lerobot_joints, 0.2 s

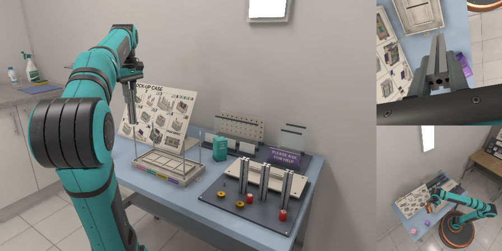R joints -26 -23 104 0 99 -53, 371 152 1114, 0 -1 -100, -98 19 0, 22. Base. Camera -402 -427 1377, 85 37 -37, 40 -92 -1
{"j1.pos": -26.3, "j2.pos": -22.9, "j3.pos": 103.6, "j4.pos": -0.3, "j5.pos": 99.3, "j6.pos": -52.7, "grip.pos": 20, "forward.pos": 0.0, "left.pos": 0.0, "turn_left.pos": 0.0}

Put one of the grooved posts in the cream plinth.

{"j1.pos": -26.2, "j2.pos": -23.1, "j3.pos": 105.3, "j4.pos": -0.2, "j5.pos": 97.9, "j6.pos": -52.8, "grip.pos": 0, "forward.pos": 0.1, "left.pos": 0.1, "turn_left.pos": 0.0}
